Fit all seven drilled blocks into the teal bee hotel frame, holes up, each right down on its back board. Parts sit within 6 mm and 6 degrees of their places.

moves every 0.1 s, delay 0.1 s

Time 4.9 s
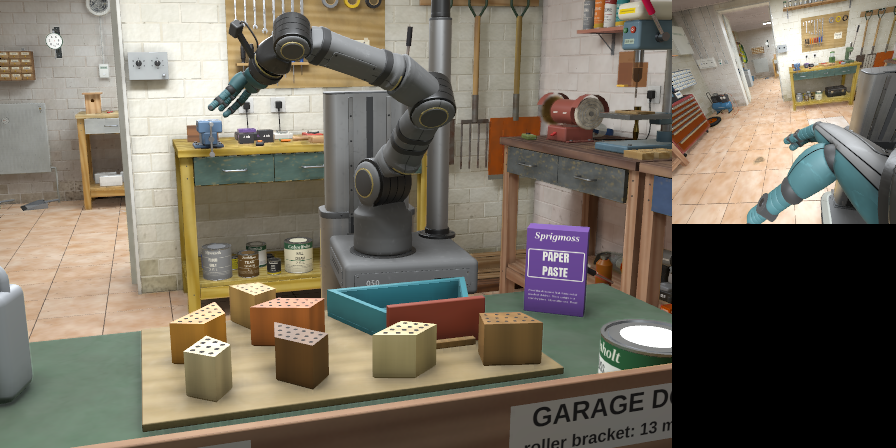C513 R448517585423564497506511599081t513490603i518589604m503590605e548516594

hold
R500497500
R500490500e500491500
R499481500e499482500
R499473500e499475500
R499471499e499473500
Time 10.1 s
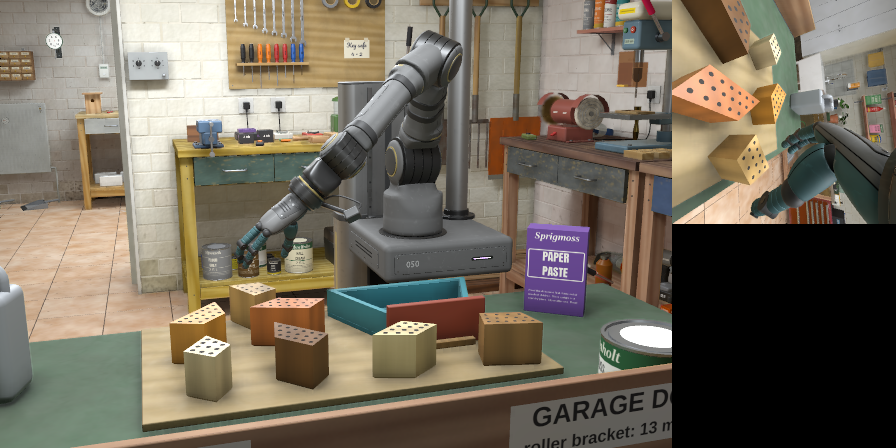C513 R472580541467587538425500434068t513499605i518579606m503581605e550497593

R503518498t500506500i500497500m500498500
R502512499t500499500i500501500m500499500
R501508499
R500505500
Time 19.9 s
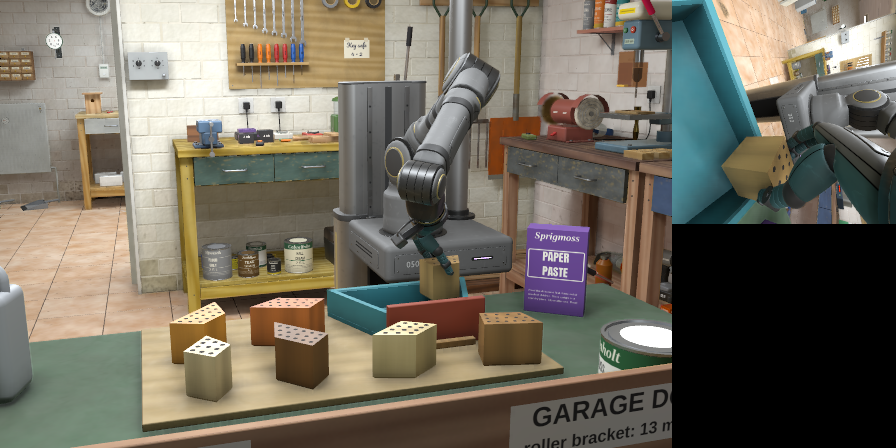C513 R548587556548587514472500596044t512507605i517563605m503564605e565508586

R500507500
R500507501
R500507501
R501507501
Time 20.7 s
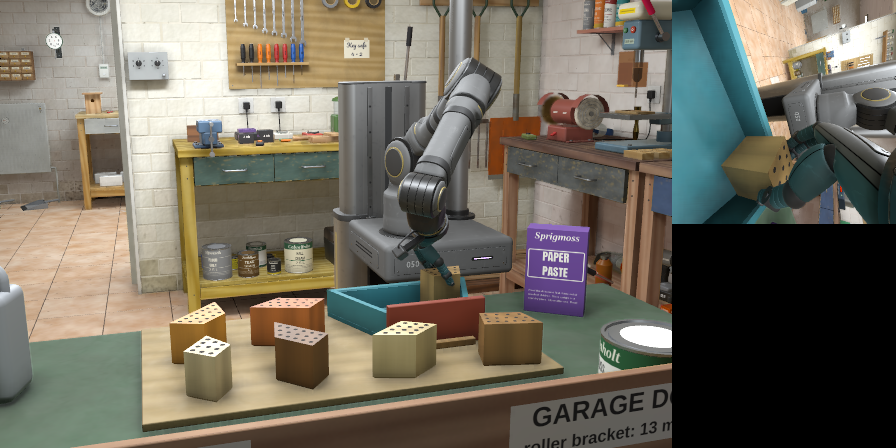C513 R549592556548586514472500596044t512507604i517563605m503563605e566509585

R500499500
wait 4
Ri500489498
Rt501511499i500495499m500497499
R499499500t500499500i499500500m500500501
Ri500501500m500501500
Rt500499500i500501500m500502500
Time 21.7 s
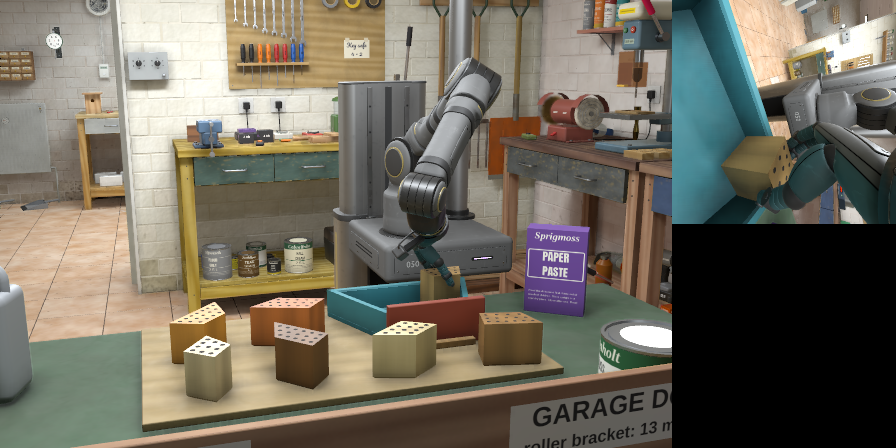C513 R548592556548587514472500596048t512504604i517564605m503564605e566509585

Rt500499500i500502500m500502499
Rt500497500i500503500m500503500
Rt500491500i500512500m500512500
Ri500514500m500514500
Rt500496500m500511500
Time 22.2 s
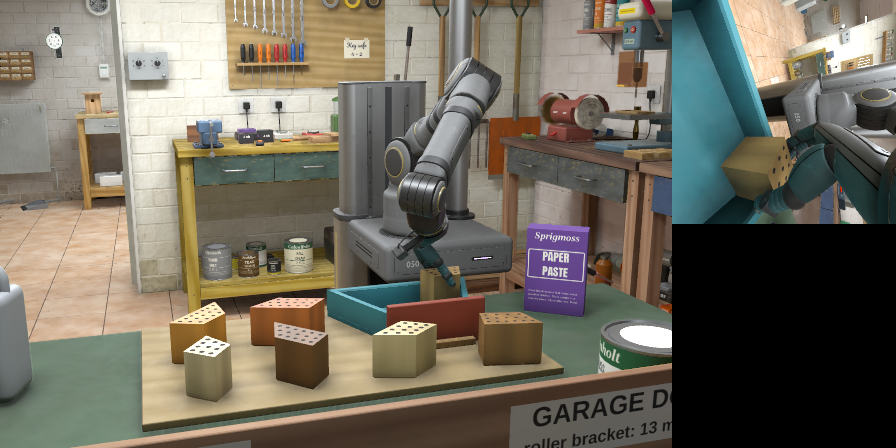C513 R548591556548587514472500596065t512497604i517575605m503575605e566509585

Rt500501500
Rt500503500
R500499500i501501500
R500491500
R500480500
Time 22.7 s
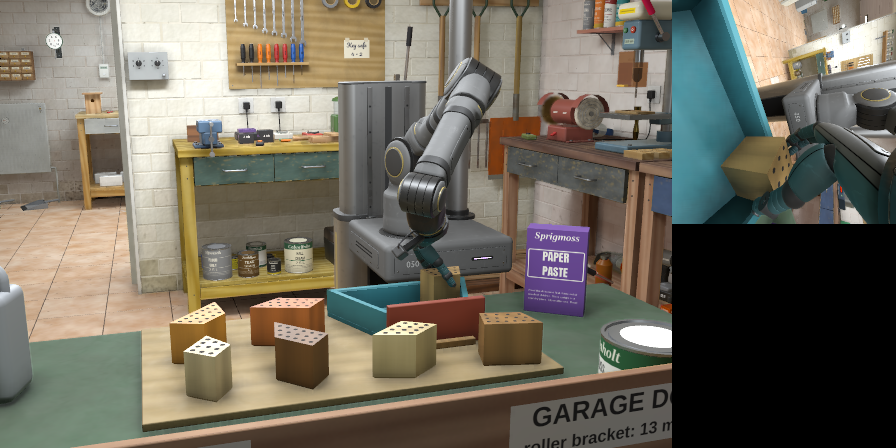C513 R548591556548587514472500596068t512499604i518580605m503580605e566509585

R501471497500496501500
R503467493499490502500
R504472488498484504500
R505480485498480505500
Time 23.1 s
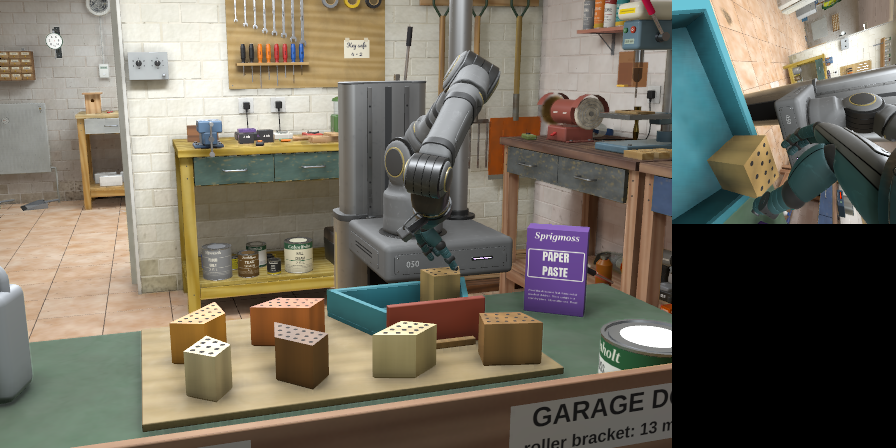C513 R549582555545588517464501593068t512499604i518580605m503580605e566505589

R506489483497477506500
R506495482497476506500
R506498482496476506500
R506500483496476505500
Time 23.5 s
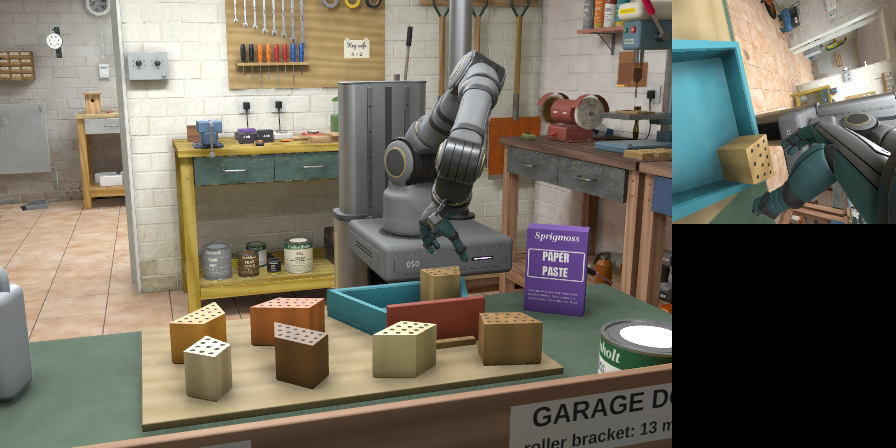C513 R551579549534591524441500581068t512499604i518580605m503580605e569507589

R506500483495476505500
R506500483495476504500
R506500484495476504500
R506500484494476504500
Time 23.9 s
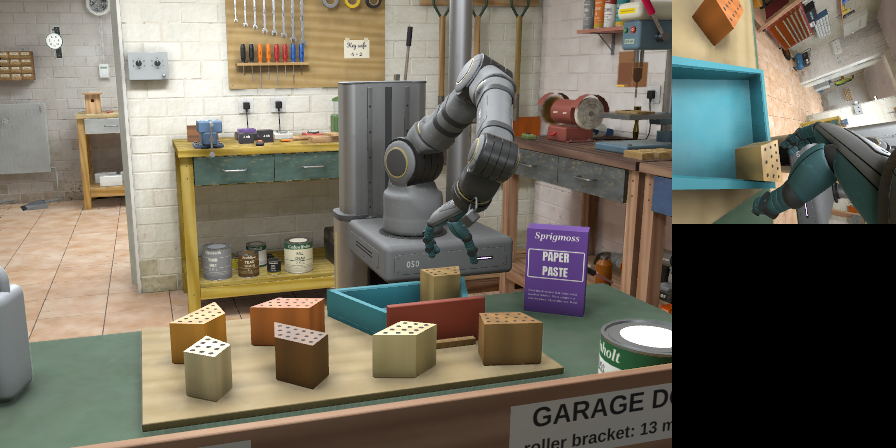C513 R552579544522594527421500562068t512499604i518580605m503580605e573508591

R506500484494476503500
R506499484493476503500
R506500484493476503500
R506500484493476502500
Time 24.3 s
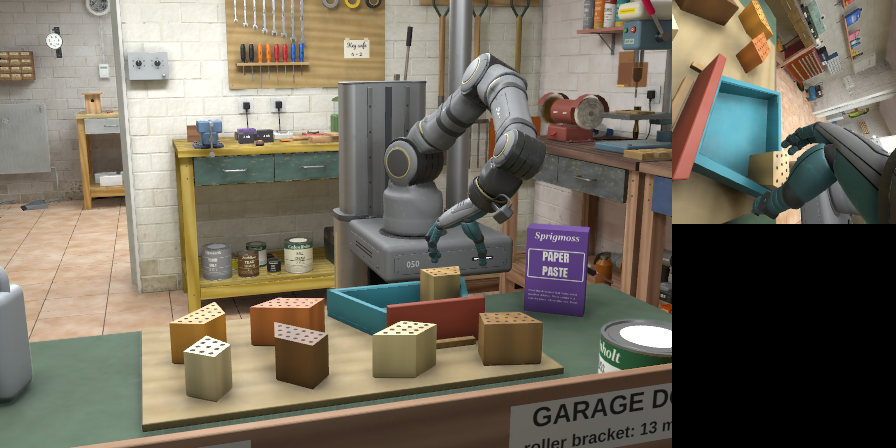C513 R554579539511596525407501538068t512499604i518580605m503580605e576507594

R505500484493476502500
R505500484493476501500
R505499484493476501500
R505499484493476500500
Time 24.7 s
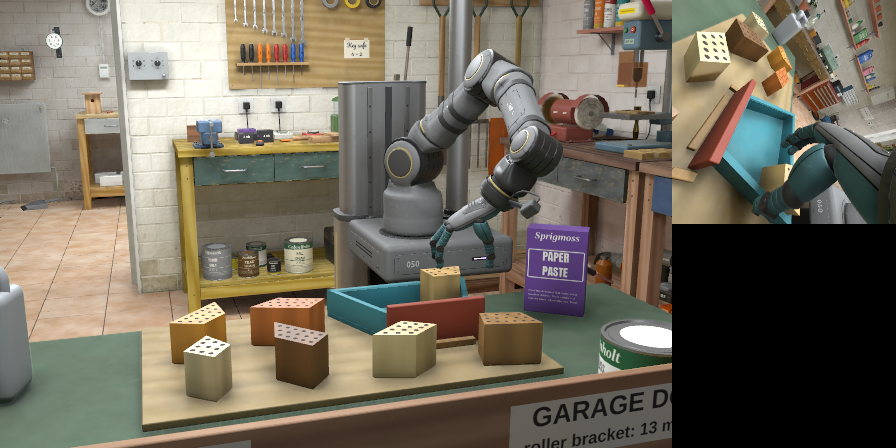C513 R555579533503598519401501511068t512499604i518580605m503580605e577505598

R505500485493476500500
R505500485493476499500
R505500485493476499500
R504500484493476498500
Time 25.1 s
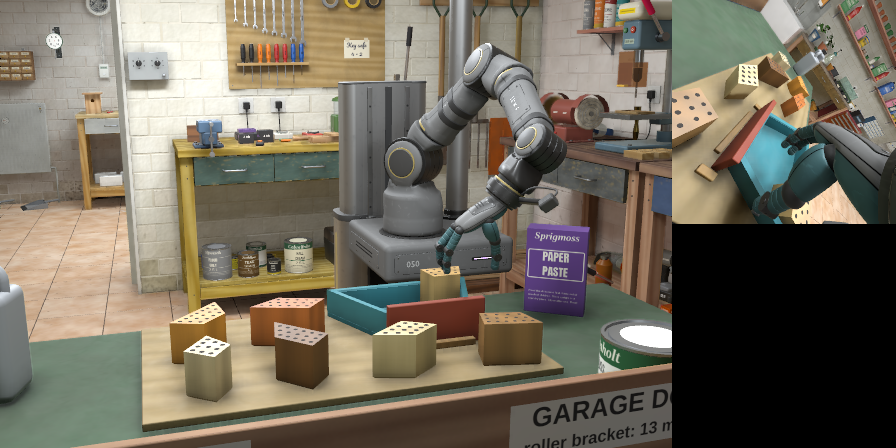C513 R557579528500599512401501484068t512499604i518580605m503580605e577502602

R504500484493476498500
R504500484493476498500
R504500485494476497500
R504500485494476497500
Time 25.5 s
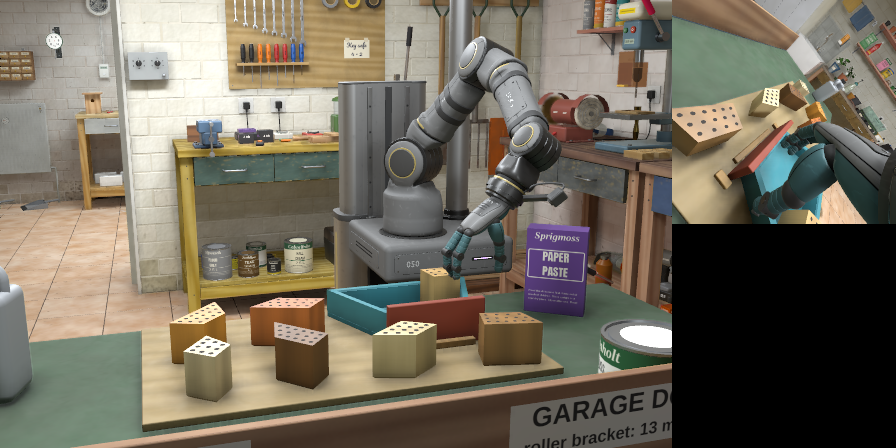C513 R559580523499600504409501458068t512499604i518580605m503580605e575498605

R504500484494476496500
R504500484494476496500
R503500484494476495500
R503500484495476495500
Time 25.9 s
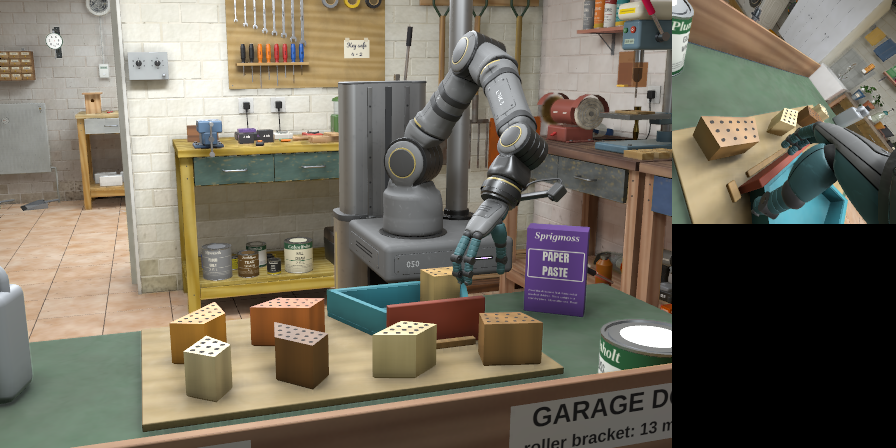C513 R560580517504600498424502435068t512499604i518580605m503580605e571495607

R503500484495476494500
R503499484496476494500
R503500484496476494500
R504500484496476494500
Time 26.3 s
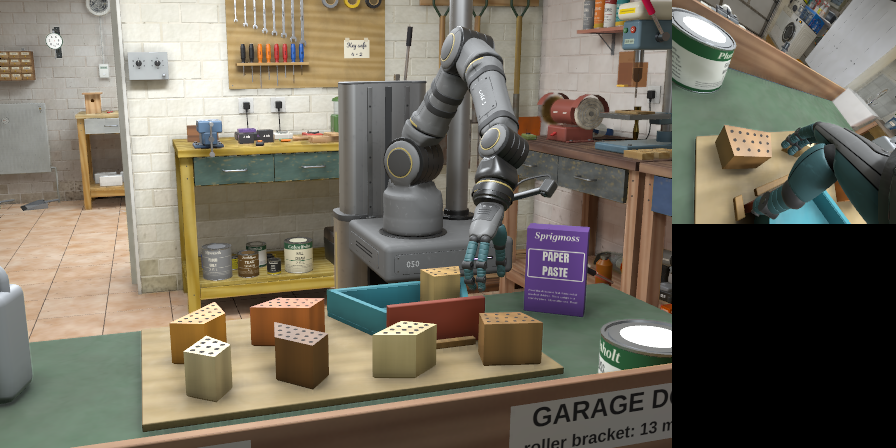C513 R562580512511599496445502417068t512499604i518580605m503580605e565493605

R503500483497476494500
R503500483497476493500
R503500483498476493500
R503500483498476493500
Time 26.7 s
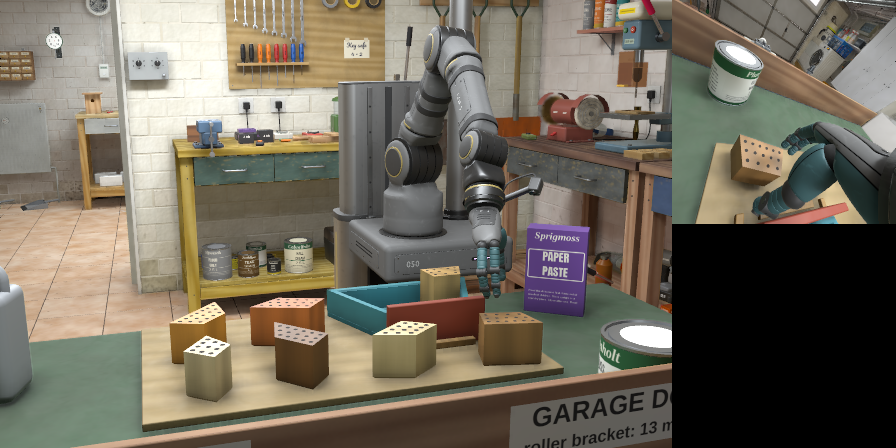C513 R563580507519598497470503405068t512499604i518580605m503580605e554493601

R503501484498477493500
R503503484498478493500
R502506486499481494500
R502509488499485495500
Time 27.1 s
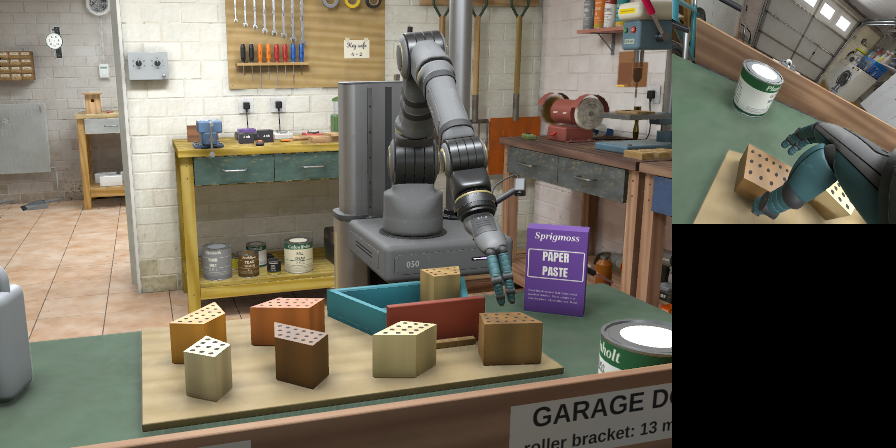C513 R564581502526597501494502400068t512499604i518580605m503580605e540496594

R501510492500489496500
R501511495
R500510498500497498500
R500508499
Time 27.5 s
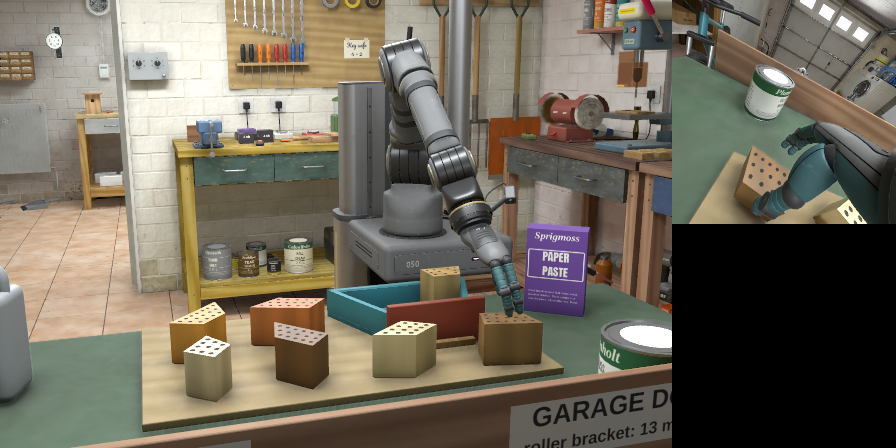C513 R565585500529596503504502400068t512499604i518580605m503580605e534500590

R500505500
hold
hold
hold
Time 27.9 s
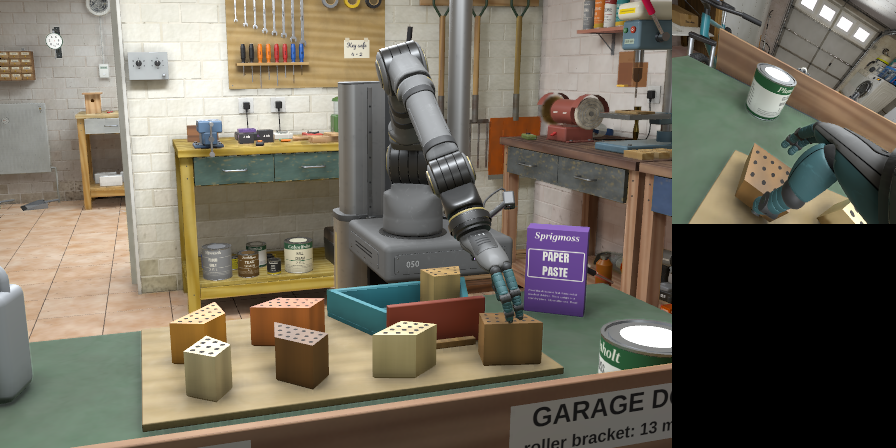C513 R565586500529596503504502400068t512499604i518580605m503580605e533500590

R499501500t500501500i500498500m500499500
R499504500500499500500t500505500i500494500m500495500
R500509499t500505500i500494500
R500513499t500505500i500494500m500495500
R500514499t500505500i500494500m500495500
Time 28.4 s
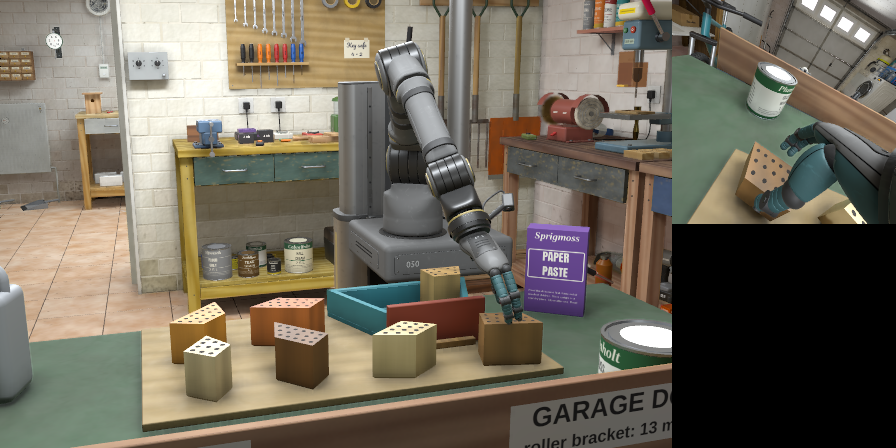C513 R565588500529596503505502400059t513503604i518574605m503575605e533501589

R500512500t500505500i500494500m500495500
R500509500t500505500i500494500m500495500
Rt500505500i500495500m500495500
Rt500505500i499500500m500495500
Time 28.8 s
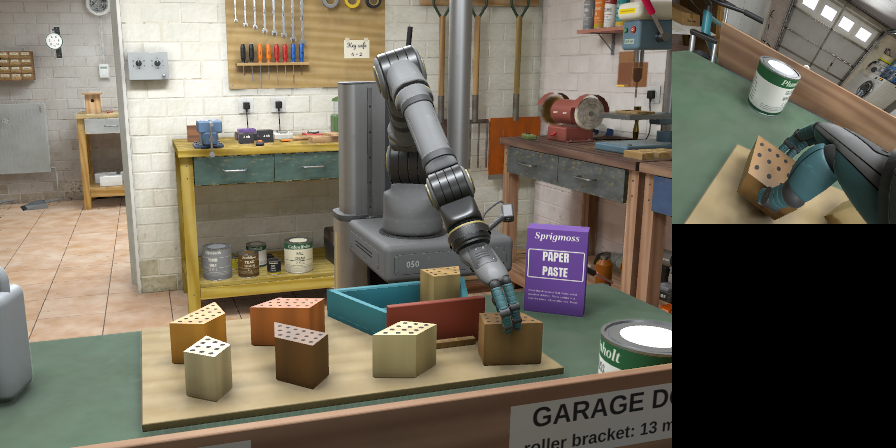C513 R565592500529596503505502400048t513508604i518568605m503570605e532503587

Rt500499500i500501500m500495500
Rt500504500i500497500m500499500
Rt500512499i500492499m500497499
Rt501521497i500487498m500495499
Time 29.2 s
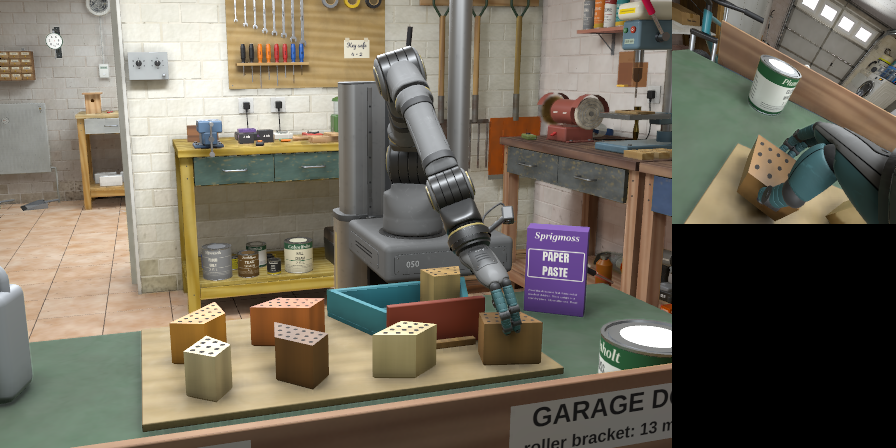C513 R565592500529596503505502400046t513509604i518567605m503567605e532503587

Rt501522496i499487498m500494499
Rt501522496i499486498m500493499
R499498500
R499496500m501492499
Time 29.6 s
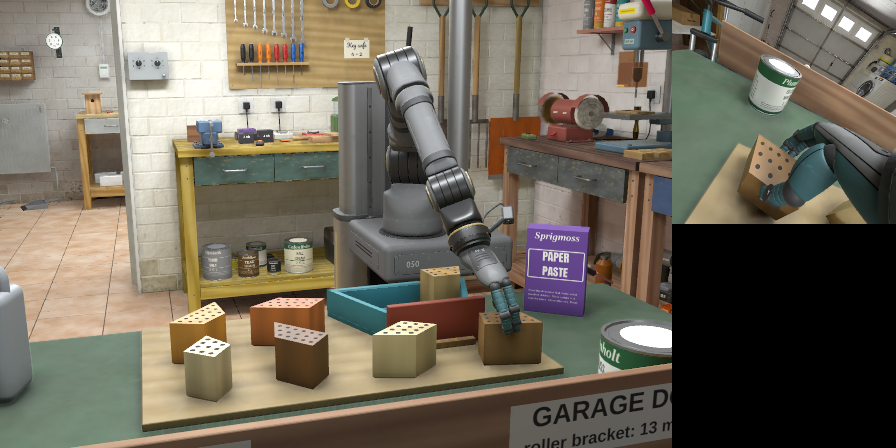C513 R565592500529596503505502400044t513511604i517566605m503567605e532503587

R499488500
R500477500
R500461500
R500450500500501500500
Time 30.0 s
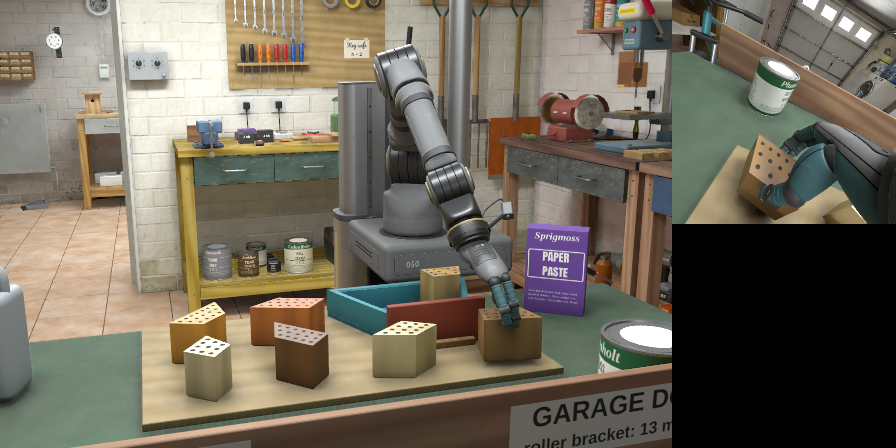C513 R565588500529596503505502400044t512511604i517566605m504567605e533500590

R497448502500506500500
R495453504500512500500
R492467506500518500500
R491478507500522500500
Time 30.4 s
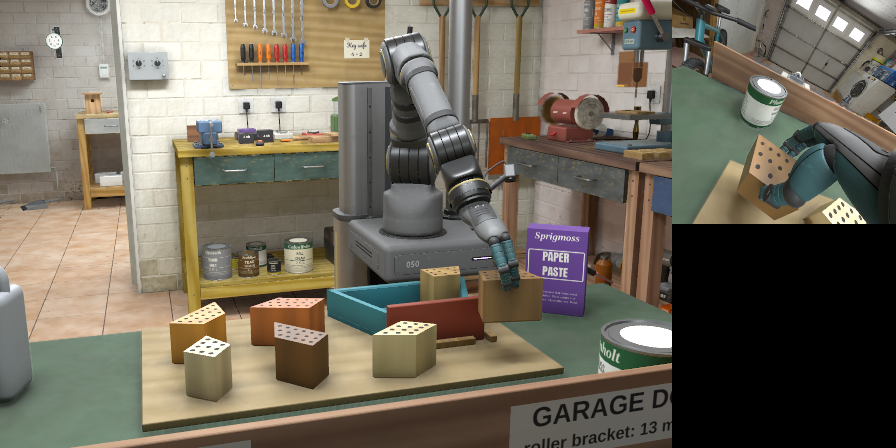C513 R564572501529596501497502400044t512511604i517566605m504567605e538494598

R491488508500524500500
R490492507500525500500
R490495507500525500500
R490497507500524500500
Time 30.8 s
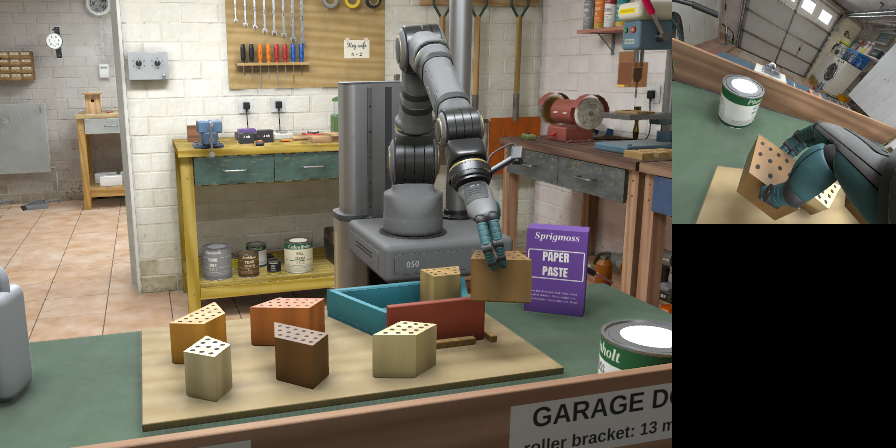C513 R561568503529596493471502404044t512511604i517566605m504567605e546490603

R490498508500524500500
R490499508500524500500
R490499507500525500500
R490499507500525500500
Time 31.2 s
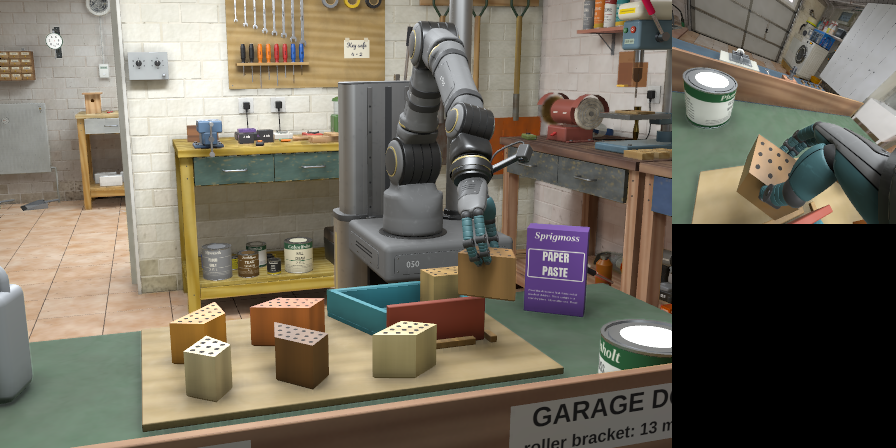C513 R558568505526596486446502416044t512511604i517566605m504567605e552489606

R491499507500525501500
R491499507499525501500
R490499507499525501500
R490499507499525500500
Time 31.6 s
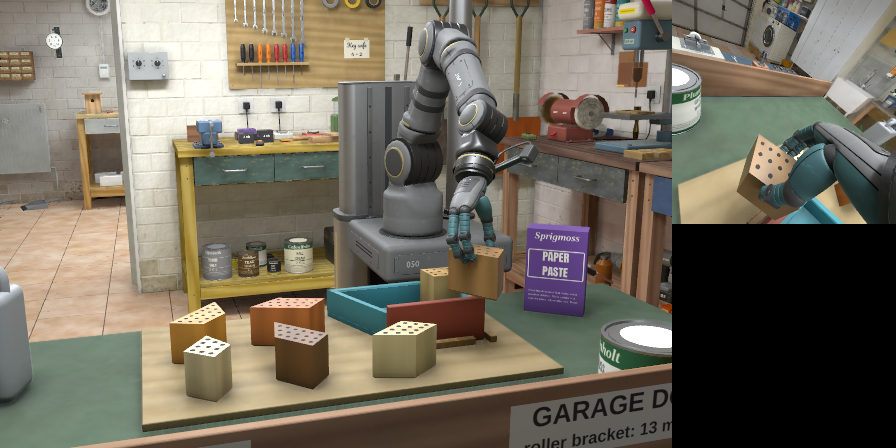C513 R555568508521596479425502434044t512511604i517566605m504567605e557490608

R490499507500524500500
R491499507500524500500
R491500508500524500500
R491500508500525500500
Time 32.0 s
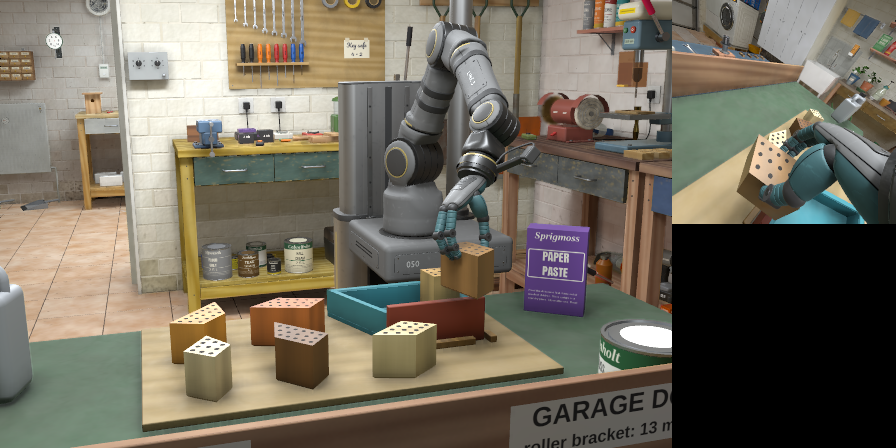C513 R551567510514596474410502457044t512511604i517566605m504567605e561491607

R491500508500525500500
R491499507500524500500
R491500507501524500500
R491500506501524500500
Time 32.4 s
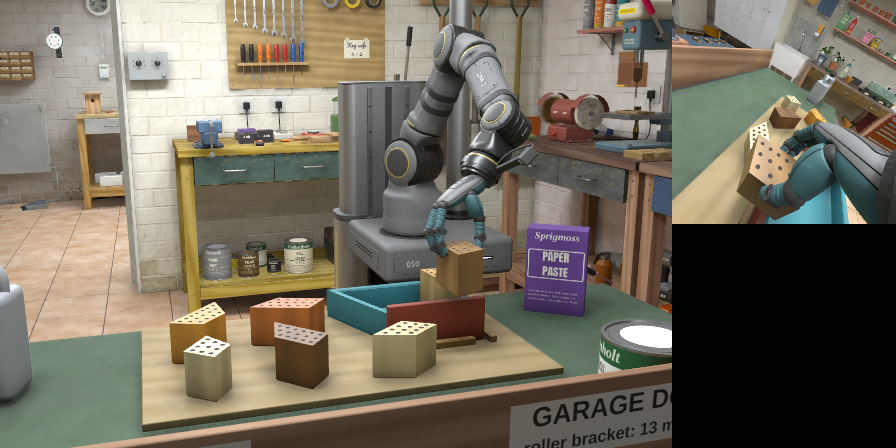C513 R548567512507595471401502483044t512511604i517566605m504567605e564493605

R491500507500524500500
R491500507500524500500
R490499507500524500500
R490499506500524500500t503522496i500486498m499492498
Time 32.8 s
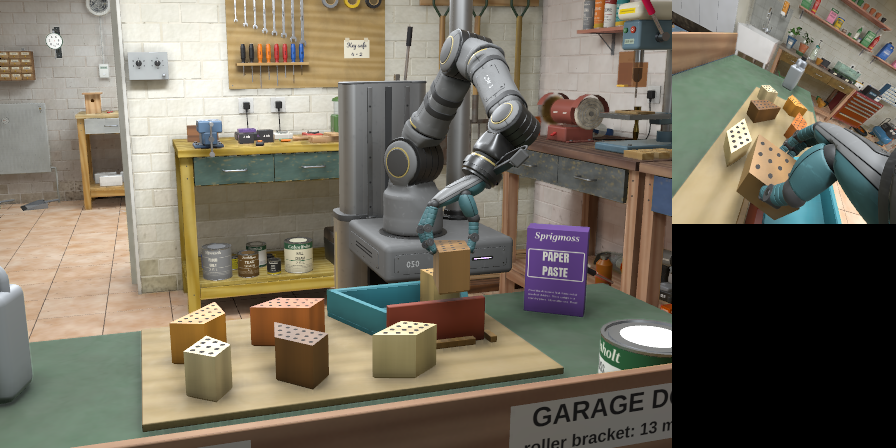C513 R545567515499596471401502511044t512511604i517566605m504567605e567496601

R491500506500524500500
R491500507500524500500
R491500507500525500500
R490499507500525500500
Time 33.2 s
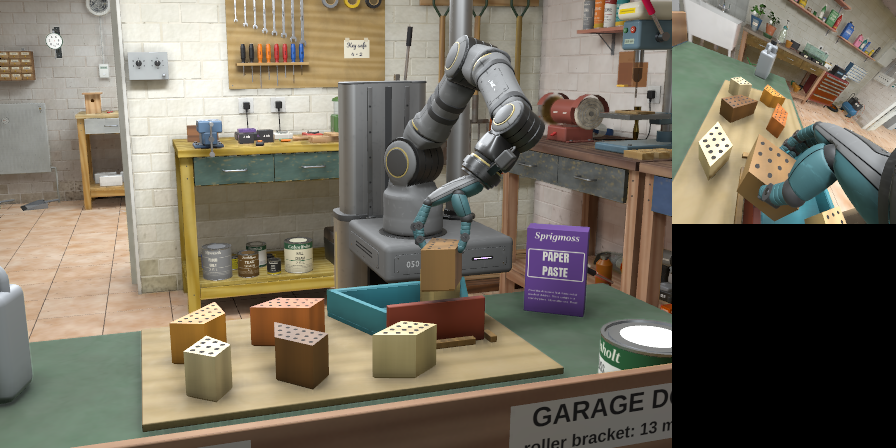C513 R542568517491595472407502537044t514511604i518566605m502567605e568500597

R491499506501524500500
R490499506501524500500
R490500506500524500500t500522496m501493498
R490500506500524500500
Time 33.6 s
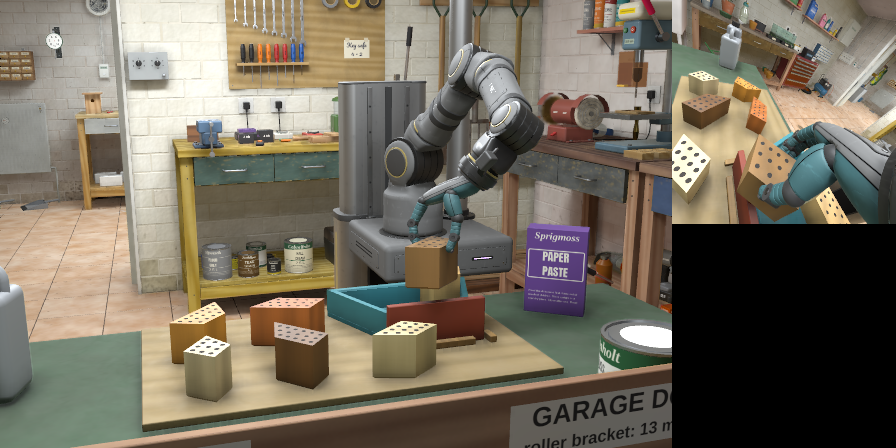C513 R539567519483596476421502561044t514511604i518566605m502567605e569504592

R491500506500524500500
R491499506500524500500
R491499506500524500500
R490500506500524500500
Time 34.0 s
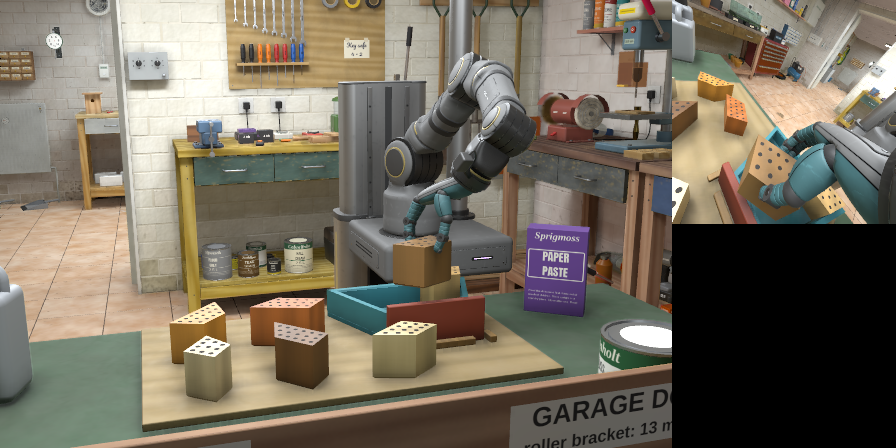C513 R536567522477596481441502581044t512511604i518566605m503567605e567508587

R490501506500523500500
R491503505500521500500
R493504504500517500500
R494505503500513500500
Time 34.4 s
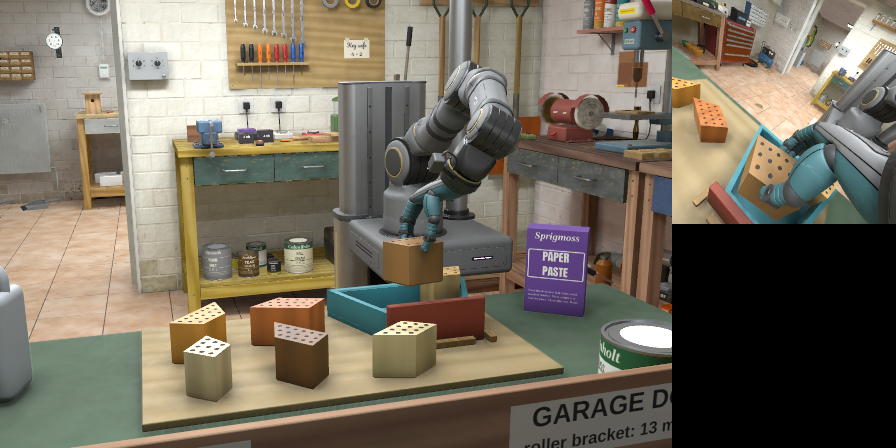C513 R533568524473595487463502593044t512511604i518566605m503567605e565512582

R496506502500508500500
R497506502500505499500
R499506501500503499500
hold
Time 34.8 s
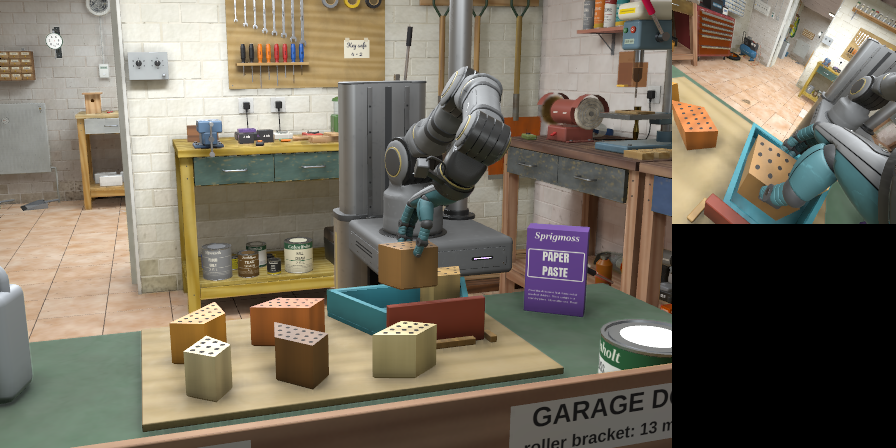C513 R531570524472596490473502596044t512511604i518566605m503567605e564513581

R500503500
hold
hold
hold
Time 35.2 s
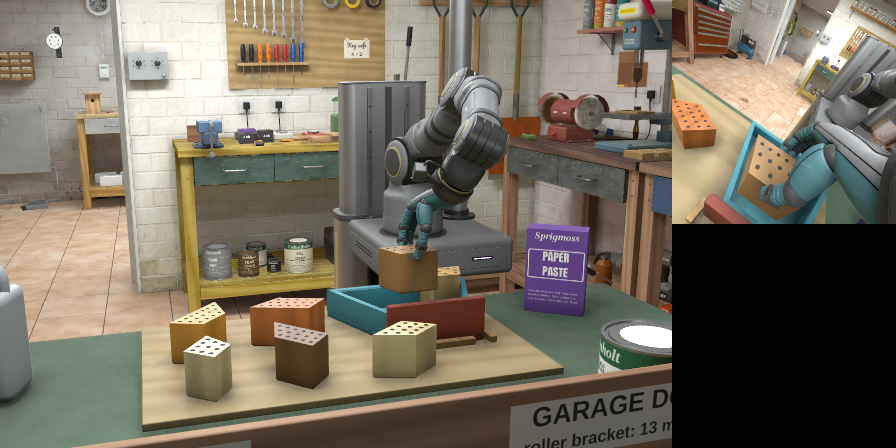C513 R531571525473596490473502596044t512511604i518566605m503567605e563514581

hold
R499500500500500501500
R499501499500501501500
R500503499
R500505499500501501500
